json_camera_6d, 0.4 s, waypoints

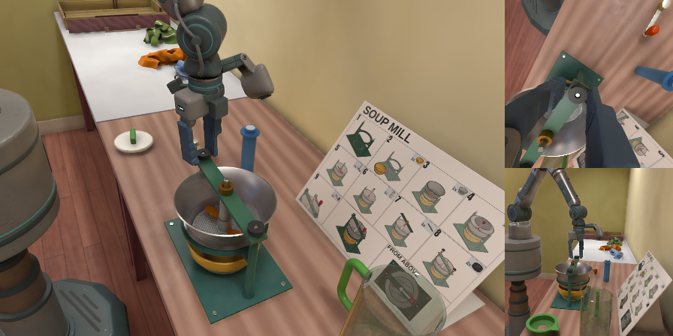R -91 -39 773, -3 77 64, 69 -44 57, 39. Camera 1413, 8 -80 -60
{"arm": {"position": [-0.091, -0.039, 0.773], "rotation": [-0.721, -0.457, 0.521, 0.693, -0.442, 0.570], "gripper": 0.039}}

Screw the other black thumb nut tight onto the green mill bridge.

{"arm": {"position": [-0.106, -0.041, 0.776], "rotation": [-0.976, 0.067, -0.208, -0.202, -0.646, 0.736], "gripper": 0.039}}
